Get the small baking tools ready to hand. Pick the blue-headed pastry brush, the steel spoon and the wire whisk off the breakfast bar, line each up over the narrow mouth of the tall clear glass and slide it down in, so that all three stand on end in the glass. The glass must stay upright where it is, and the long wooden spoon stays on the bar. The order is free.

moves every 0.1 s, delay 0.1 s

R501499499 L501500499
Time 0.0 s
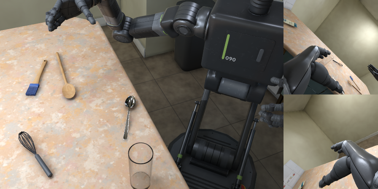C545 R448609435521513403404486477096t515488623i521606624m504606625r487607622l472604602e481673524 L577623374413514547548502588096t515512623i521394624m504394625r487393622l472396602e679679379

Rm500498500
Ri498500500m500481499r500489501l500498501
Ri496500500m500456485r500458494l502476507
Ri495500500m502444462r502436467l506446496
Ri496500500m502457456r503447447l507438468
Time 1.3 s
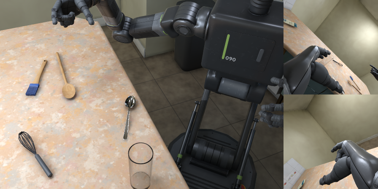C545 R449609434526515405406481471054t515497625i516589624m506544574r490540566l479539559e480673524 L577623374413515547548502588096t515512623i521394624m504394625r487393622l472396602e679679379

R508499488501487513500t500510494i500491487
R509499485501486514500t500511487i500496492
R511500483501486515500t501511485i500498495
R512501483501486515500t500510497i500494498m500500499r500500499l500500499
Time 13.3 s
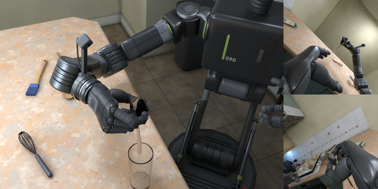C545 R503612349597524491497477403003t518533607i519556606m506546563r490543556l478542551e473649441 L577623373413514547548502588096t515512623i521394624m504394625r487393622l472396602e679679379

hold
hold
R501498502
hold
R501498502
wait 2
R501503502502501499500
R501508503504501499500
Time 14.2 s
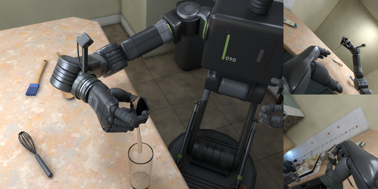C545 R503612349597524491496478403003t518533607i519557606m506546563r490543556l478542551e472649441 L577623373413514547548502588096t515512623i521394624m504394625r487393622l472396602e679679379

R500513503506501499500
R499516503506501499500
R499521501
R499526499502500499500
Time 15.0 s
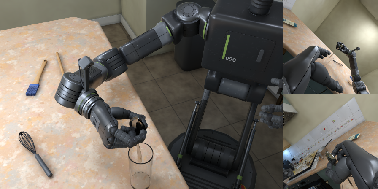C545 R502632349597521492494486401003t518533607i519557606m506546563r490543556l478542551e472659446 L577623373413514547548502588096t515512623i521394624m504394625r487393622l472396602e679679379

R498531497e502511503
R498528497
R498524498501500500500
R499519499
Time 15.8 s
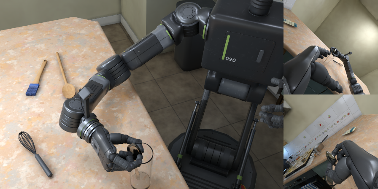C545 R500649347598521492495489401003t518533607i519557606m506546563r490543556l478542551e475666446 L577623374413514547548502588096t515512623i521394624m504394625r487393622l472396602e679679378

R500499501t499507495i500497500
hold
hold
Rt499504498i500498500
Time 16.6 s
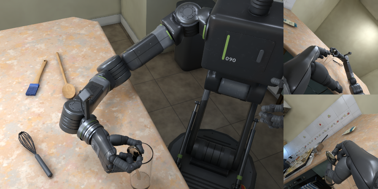C545 R500650347598521492494489401005t518532607i519557606m506546564r490543556l478542551e475666446 L577623373413514547548502588096t515512623i521394624m504394625r487393622l472396602e679679378

Rt500497500i500503500
Rt499492500i499509501m500499504r500500503l500499503
Ri498509501m500498507r500499504
Rt499495499i498508501m500498508r500498507l501498506
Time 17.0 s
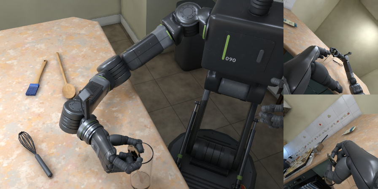C545 R500650347598521492494489401015t518525607i518566607m506544567r490542558l478541553e474666446 L577623373413514547548502588096t515512623i521394624m504394625r487393622l472396602e679679378

Rt499499500m500499506l501499504
R499497501t499501500m500500504r500501504l500500503
R496495501t500501500r500500502l500500502
R492492502m500500502r500500502
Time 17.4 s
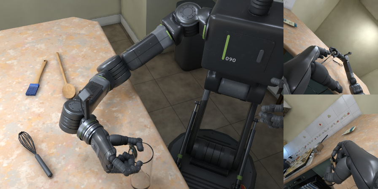C545 R500649347598521492494489401017t517524607i517569607m506543573r490541563l478540557e474666446 L577623373413514547548502588096t515512623i521394624m504394625r487393622l472396602e679679378

R488488503
R482484503l501500501
R477481503r500499501
R474479503
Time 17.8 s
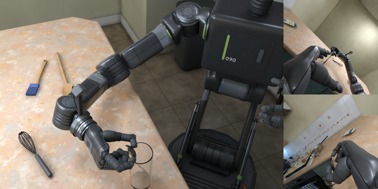C545 R493644348598521492494489401017t517524607i517569607m506543574r490541565l479540559e474661445 L577623374413514547548502588096t515512623i521394624m504394625r487393622l472396602e679679378

R474478503l500499501
R481483503500500500500
R491491502
hold
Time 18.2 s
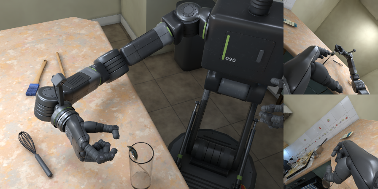C545 R485637348598520492494489401017t517524607i517569607m506543574r490540566l478539559e473655442 L577623373413514547548502588096t515512623i521394624m504394625r487393622l472396602e679679378

R501498501
hold
R500498502t499497500i499503501
R494497505503503502500t498492500i499509500
R486497510506505505500t498492500
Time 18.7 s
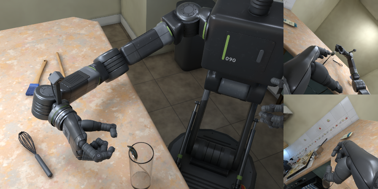C545 R484637349597521491493490401021t516521607i517572608m506543574r490540566l478539560e473655442 L577623373413514547548502588096t515512623i521394624m504394625r487393622l472396602e679679378

R476499520508507509500
R470504528510508511500t500497500e482487531
R464509536512510511500
R462512540513511512500
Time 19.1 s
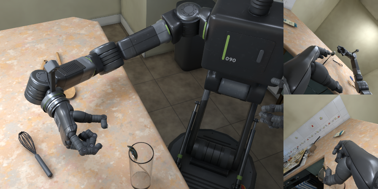C545 R472639358592536484482502402030t515516607i516578607m506543574r490540566l478539560e466650454 L577623374413514547548502588096t515512623i521394624m504394625r487393622l472396602e679679378

R462515541513511512500
R463515541514510512500
R465515540514510512500
R465515541514510512500
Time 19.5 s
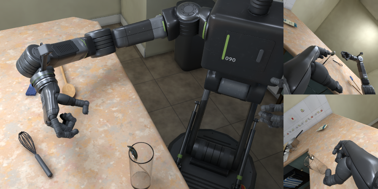C545 R458646373584551480469515406030t516515607i516578607m506543574r490540566l478539560e461647470 L577623374413514547548502588096t515512623i521394624m504394625r487393622l472396602e679679379

R466515541513511512500
R467514540513511512500
R468514539514511512500
R470513537514510511500
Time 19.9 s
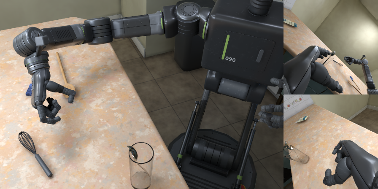C545 R443653389571568479451525416030t516515607i516578607m506543574r490540566l478539560e460644482 L577623374413515547548502588096t515512623i521394624m504394625r487393622l472396602e679679378

R471512536514511511500e500490523
R471512536514511512500e500490521
R472512535513511512500e501493520
R473511534513511512500e501494517
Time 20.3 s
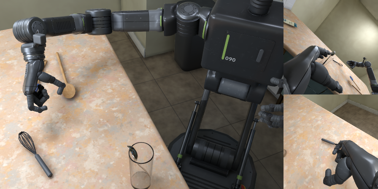C545 R430659404556581484435531431030t516515607i516578607m506543574r490540566l478539560e460640491 L577623374413515547548502588096t515512623i521394624m504394625r487393622l472396602e679679378

R474511533514511512500
R476510532514511511500
R477510530514511511500
R477509530513511512500
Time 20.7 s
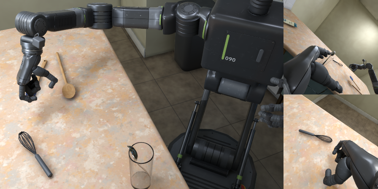C545 R418665419539592494419531450030t516515607i516578607m506543574r490540566l478539560e460639496 L577623374413514547548502588096t515512623i521394624m504394625r487393622l472396602e679679378

R478509529513511512500
R478510529513512512500
R480510527514512511500
R481510526514512511500
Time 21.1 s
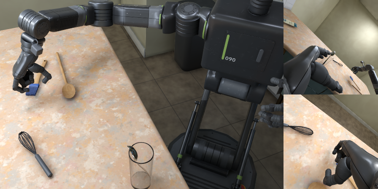C545 R409669429525597504409525467030t516515607i516578607m506543574r490540566l478539560e461638499 L577623374413515547548502588096t515512623i521394624m504394625r487393622l472396602e679679378

R481510525514512512500
R483511524513511512500
R485510522512510511500
R487511520512510511500
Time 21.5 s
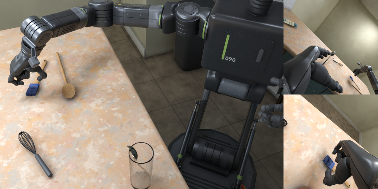C545 R401674440512597519402515486030t516515607i516578607m506543574r490540566l478539560e461639500 L577623374413515547548502588096t515512623i521394624m504394625r487393622l472396602e679679378

R490511516511509510500
R493511512509508508500
R496509509507507506500
R498508507505505505500
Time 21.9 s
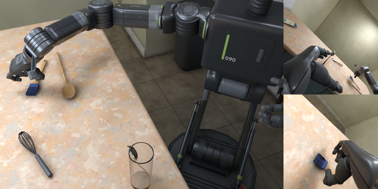C545 R396679447503595532400504500030t516515607i516578607m506543574r490540566l478539560e461640499 L577623374413515547548502588096t515512623i521394624m504394625r487393622l472396602e679679378

R500505504503502503500
hold
hold
hold
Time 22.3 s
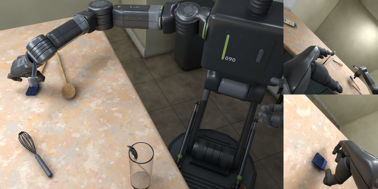C545 R396681448501594535400500503030t516515607i516578607m506543574r490540566l478539560e461641499 L577623374413515547548502588096t515512623i521394624m504394625r487393622l472396602e679679378

hold
hold
R501499499
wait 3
R502507502500503500500
R503516504500505500500
R503522506500504500500
R502521506
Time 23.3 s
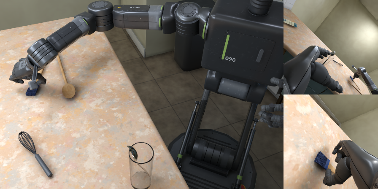C545 R396686449503594535400500507030t516515607i516578607m506543574r490540566l478539560e461642499 L577623374413515547548502588096t515512623i521394624m504394625r487393622l472396602e679679378

R502517506
R502512505
R501505503
R501501500
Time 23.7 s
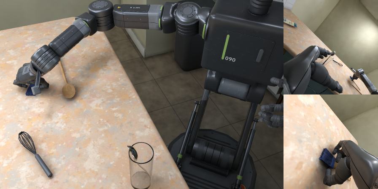C545 R396692452503594535400500507030t516516607i516578607m506543574r490540566l478539560e461642501 L577623374413514547548502588096t515512623i521394624m504394625r487393622l472396602e679679378

hold
hold
Rt501505500i500495501
hold
hold
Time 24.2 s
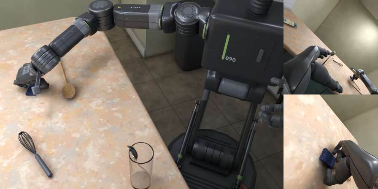C545 R396692452503594535400500507026t516519607i516576607m506543574r490540566l478539560e461642501 L577623374413515547548502588096t515512623i521394624m504394625r487393622l472396602e679679378

Rt501504499i501495500
Ri501495500
hold
Rt500501500i500495500
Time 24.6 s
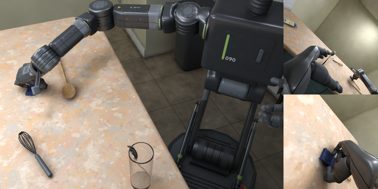C545 R396692452503594535400500507020t517522606i517572607m506543574r490540566l478539560e461642501 L577623374413515547548502588096t515512623i521394624m504394625r487393622l472396602e679679378

Rt500497500i500500501
Rt500503499i501494498m500500498r500500499l501501499
Rt501511497i502489496m500500497r500500497l501500497
Rt501517495i503483493m500500497
Rm500500497r500500497l501500497
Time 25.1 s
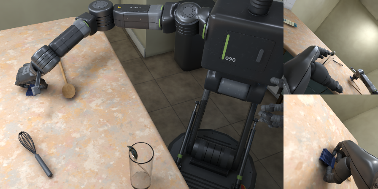C545 R396692452503594535400500507019t517523606i517569607m506543572r490540564l479539558e461642501 L577623374413515547548502588096t515512623i521394624m504394625r487393622l472396602e679679378

Rt501517495m500500497r500500497l501501497
Ri503483493m500500497
R501498500m500500497r500500497l500500498
R501494500m500500497r500501497l500500498
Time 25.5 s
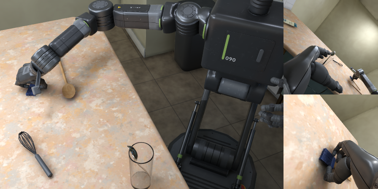C545 R396692451503594535400500507018t517523607i517570607m506543568r490540561l479540554e461642501 L577623374413514547548502588096t515512623i521394624m504394625r487393622l472396602e679679378

R501489500
R501483499t501512495i502487494m500500497r500501497l500501498
R502476499t500507497i501492497m500500497l500501498
R502469500r500501498
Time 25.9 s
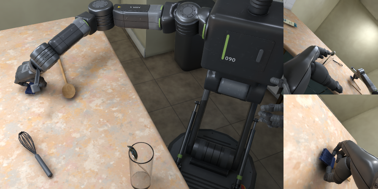C545 R396686451503594535400500507019t517523607i517569608m506544565r490541557l479540552e461641501 L577623374413515547548502588096t515512623i521394624m504394625r487393622l472396602e679679378

R501463500m500501498l500501499
R500461500r500502499
R501464500t500508497
R501470500t500510497i502489496
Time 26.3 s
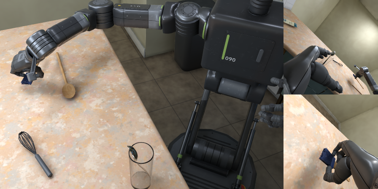C545 R396674451503594535400500507019t517523607i517569608m506544563r490542556l478541551e461640499 L577623374413514547548502588096t515512623i521394624m504394625r487393622l472396602e679679378

R501480500t500511496i502488495
R501490500t501513495i503486494
Rt501515494i503485493
Rt501517494i503483492
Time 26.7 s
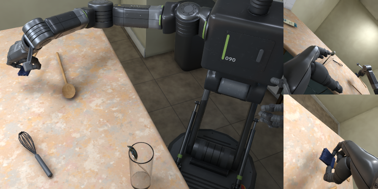C545 R396667451503594535400500507019t517523607i518569608m506545563r490543556l478541551e461639498 L577623374413515547548502588096t515512623i521394624m504394625r487393622l472396602e679679378

hold
R502498500
R504492497497498500500
R507485493493496499500
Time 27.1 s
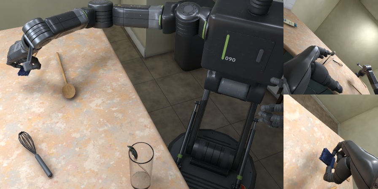C545 R397667451503594535400500507019t517523607i517569608m506545563r490543556l478541551e461639499 L577623374413515547548502588096t515512623i521394624m504394625r487393622l472396602e679679378

R513477485488494499500e501492508
R519472477486494499500
R524468470484493499500t501515494i503485493m500501500
R527467466484493499500t500510496i502489495m500501499r499501499
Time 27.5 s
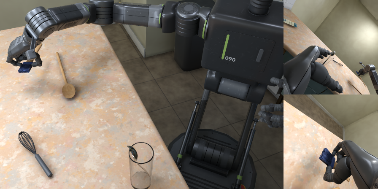C545 R402658444502598519400502499019t517523607i517569608m506545563r490543556l478541551e461636500 L577623374413515547548502588096t515512623i521394624m504394625r487393622l472396602e679679379

R529467464484494500500t500507497i501492497
R530468463484495500500
R531469464484496500500i501491496
R531469464484497500500t500509497i502489496m500500501
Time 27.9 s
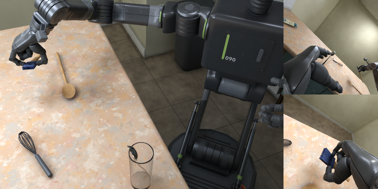C545 R413646428501600497400501490019t517523607i517570608m506546562r490543555l478542551e460636497 L577623374413514547548502588096t515512623i521394624m504394625r487393622l472396602e679679379

R532470464484497500500t500511496i502488495
R533471465484497499500t500513495i502486494e498495486
R533472465484498499500t500515495i502485493
R534473466484498499500t500516494i503483492
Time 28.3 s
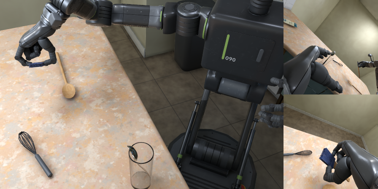C545 R426634413502597475401499487019t517523607i517569608m506546563r490543555l478542551e460634491 L577623374413514547548502588096t515512623i521394624m504394625r487393622l472396602e679679378

R535473466484498499500t501515495i503485493
R536473467484499499500t500510496i502489495m500500499
R537474467484500499500t500507498i501492497
R538474466483500499500
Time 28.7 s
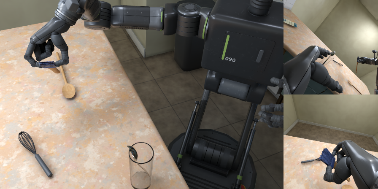C545 R440623398504589454401497486019t517523607i517570608m506546562r490543555l478542551e459634482 L577623374413515547548502588096t515512623i521394624m504394625r487393622l472396602e679679378

R538475467483500498500
R538476468484500497500
R539476469484500497500e503497475
R540477469483500497500
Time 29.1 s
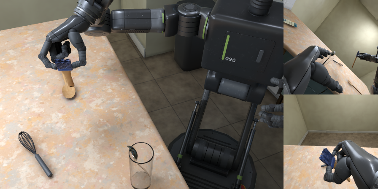C545 R455613384506576435401496487019t517523607i517569608m506546562r490543555l478542551e460633471 L577623374413514547548502588096t515512623i521394624m504394625r487393622l472396602e679679378

R541478470483500496500
R542479470483500496500
R543480470483501495500
R543481471483501495500
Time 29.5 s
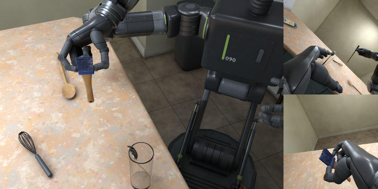C545 R473603369509556417401499488019t517523607i517569608m506546562r490543555l478542551e463633458 L577623374413514547548502588096t515512623i521394624m504394625r487393622l472396602e679679378

R542483473484500494500e512498469
R539485475485500495500
R534487479487500495500
R531491481489500496500
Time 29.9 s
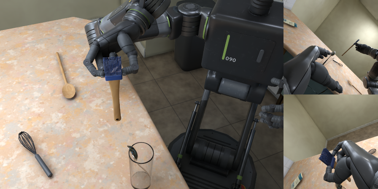C545 R487597359512539409401503488019t517523607i517569608m506546562r490543555l478542551e468632446 L577623373413514547548502588096t515512623i521394624m504394625r487393622l472396602e679679378

R525496485
R519501489
R510501495499500500500
R504500499
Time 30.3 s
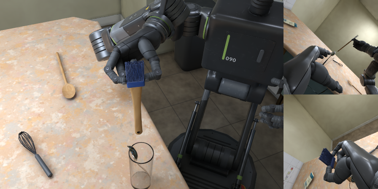C545 R497596353513531406401505488019t517523607i517569608m506546562r490543555l478542551e472633439 L577623373413514547548502588096t515512623i521394624m504394625r487393622l472396602e679679378

hold
hold
hold
hold
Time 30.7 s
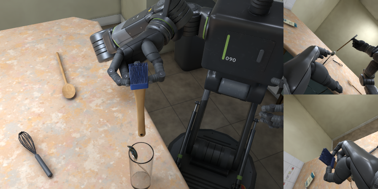C545 R497596353513531406401505488019t517523607i517569608m506546562r490543555l478542551e472633439 L577623373413514547548502588096t515512623i521394624m504394625r487393622l472396602e679679379

hold
R499499503
hold
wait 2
R501505502499501498500
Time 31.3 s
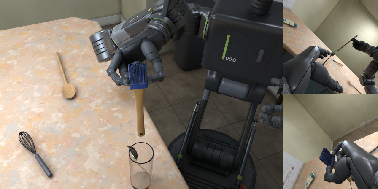C545 R497596353513531406401505488019t517523607i517569608m506546562r490543555l478542551e472633439 L577623373413514547548502588096t515512623i521394624m504394625r487393622l472396602e679679378

R501512502497501497500e497508505
R502520502497501497500
R502523501497500498500
R503526500499500499500
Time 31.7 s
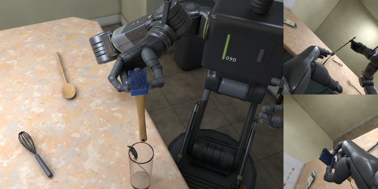C545 R498605353513527405401509489019t517523607i517569608m506546562r490543555l478542551e471638442 L577623373413514547548502588096t515512623i521394624m504394625r487393622l472396602e679679379

R502526499
R502525499
R502526500e497515507
R501526501499500499500e496515510
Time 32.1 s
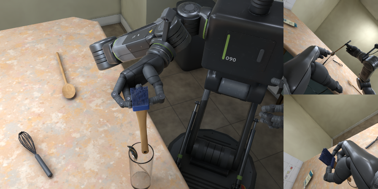C545 R498616352513527405401509489019t517523607i517569608m506546562r490543555l478542551e470645444 L577623373413514547548502588096t515512623i521394624m504394625r487393622l472396602e679679379

R500528503498500498500e496517512
R498530504498500497500e496520515
R498534505498500497500e496522517
R498535505498500497500e497521517
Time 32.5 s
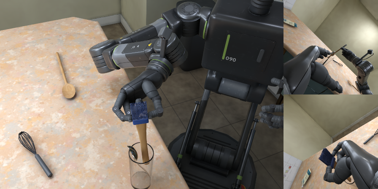C545 R498626353514524404401512489019t517523607i517569608m506546562r490543555l478542551e469652449 L577623373413514547548502588096t515512623i521394624m504394625r487393622l472396602e679679379

R499536505498500498500e497521518
R499533504498500498500e498519516
R499529504498500498500e499516515
R499527504499500498500
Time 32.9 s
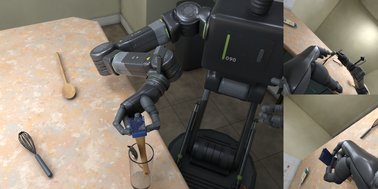C545 R497641355515521403402515488019t517523607i517569608m506546562r490543555l478542551e468660456 L577623373413514547548502588096t515512623i521394624m504394625r487393622l472396602e679679379

R499522503499500498500e502517511
R499517502e503518508
R500512502499500499500e504516506
R500507502t500508497i501491496m500500501e502510504
